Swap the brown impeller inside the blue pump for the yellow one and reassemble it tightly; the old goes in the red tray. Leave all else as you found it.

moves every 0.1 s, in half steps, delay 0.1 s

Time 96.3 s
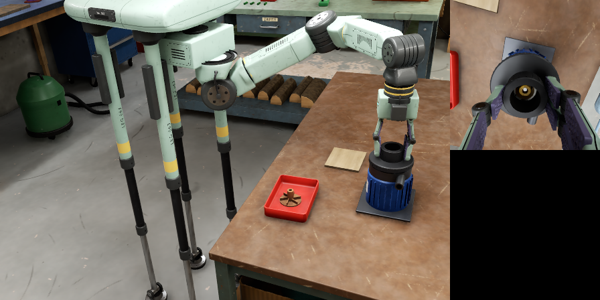C530 R589649494500600500598500479054e563600580

R500500500500534500490
R500500500500566500500
R500500500500594500500
R500500498500610500500
R500500498500614500500
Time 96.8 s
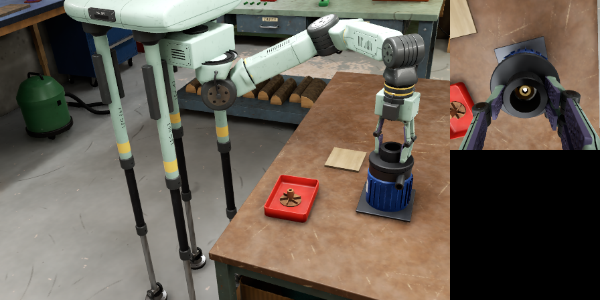C530 R589650494500600500564500423054e565604580

R500500498500618500500
R502500498500616500500
R500500498500618500500
R500500498500620500500
R500500498500618500500
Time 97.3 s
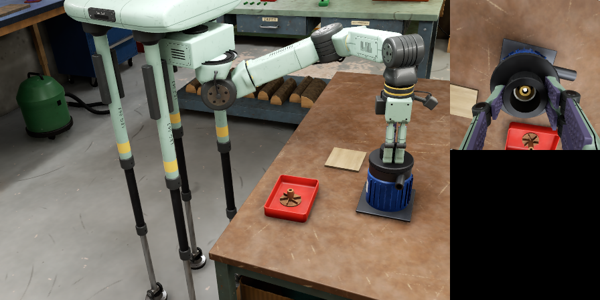C530 R589650494500600500458500409053e567609580

R500500498500616500500
R500500498500616500500
R500500498500616500500
R500500498500618500500e500506498
R500500498500618500500e498496500
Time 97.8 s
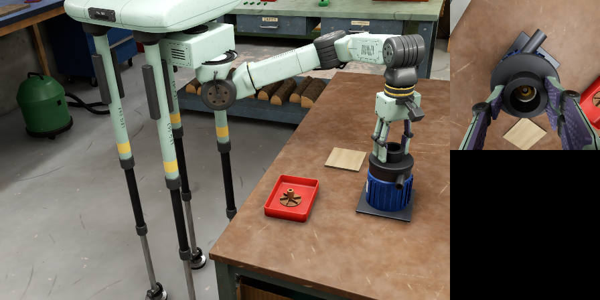C530 R589650494500600500400500498053e569613579

R500500498500616500500
R500500498500616500500
R500500498500616500500e500500502
R500500498500614500500e497492504
R500500500500612500500
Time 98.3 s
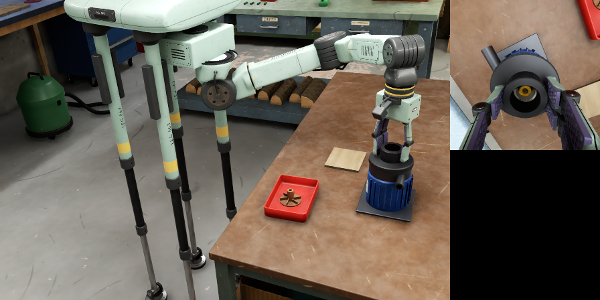C530 R589650494500600500453500588053e569613579

R500500500500604500500
R500500500500590500500e500504500
R500500500500578500500e495486503
R498500500500572500500
R500500500500562500500
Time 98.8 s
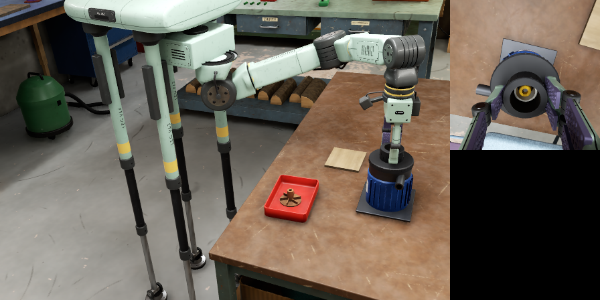C530 R589650494500600500533500594054e568613579

R502500498498552500500
R502500498496544499500
R502500498498536500500
R500500500500522500500
hold
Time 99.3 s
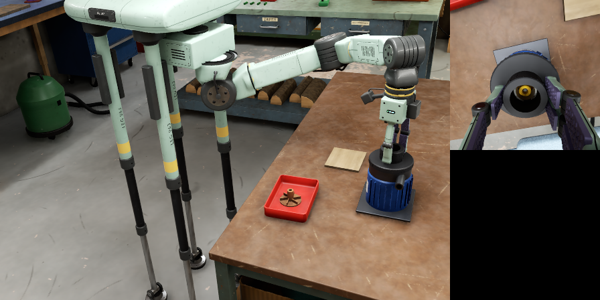C530 R589650494500600500562500578054e569614579

hold
R500500500500502500515
hold
hold
hold
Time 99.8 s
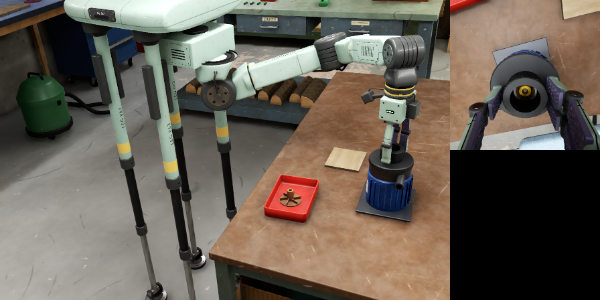C530 R589650494500600500563500578066e569614579

hold
hold
R500496500
R500480500
R500460502498500498509
R495438503493500492500
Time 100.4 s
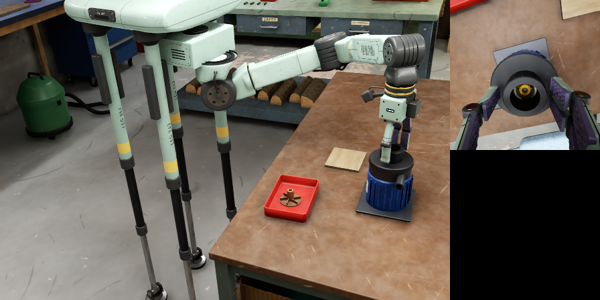C530 R589647494500600500563500577069e568612578

R490424508488500487529
R480420518478500477500
R469422528472500468535
R462428535470500467500
R460434536472500469523
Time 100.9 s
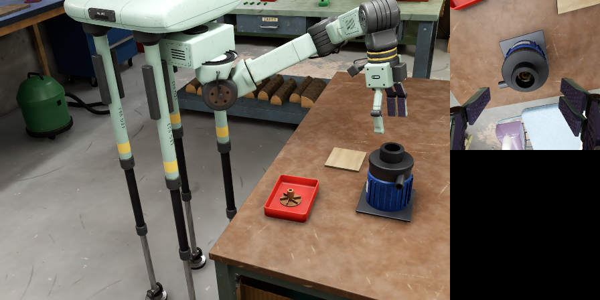C530 R584627499521596482564501577102e565603596

R467454530480500479500
R477472520490500490500
R490488510496500497500
hold
hold
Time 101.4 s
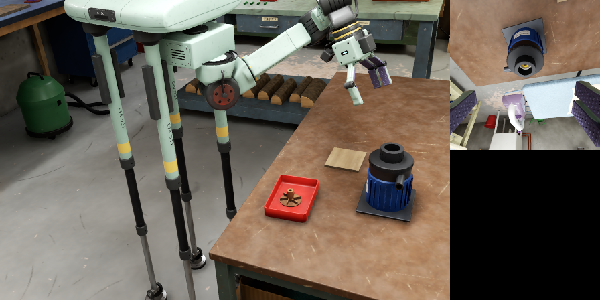C530 R577617505534589469564502577120e562601606

hold
hold
hold
hold
hold
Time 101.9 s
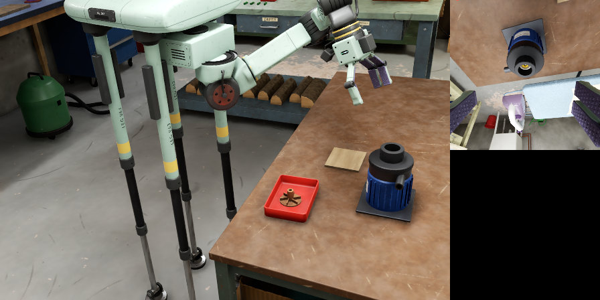C530 R577618505534589470564502577120e562601605

hold
hold
hold
hold
hold
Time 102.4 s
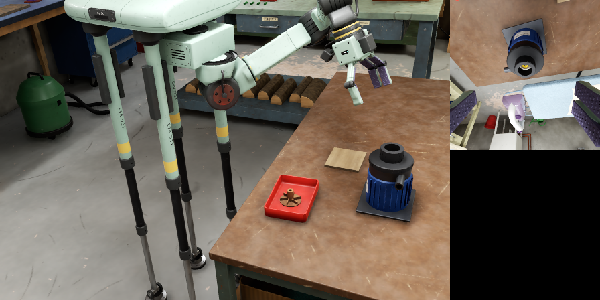C530 R577618505534589470564502577120e562601605

done
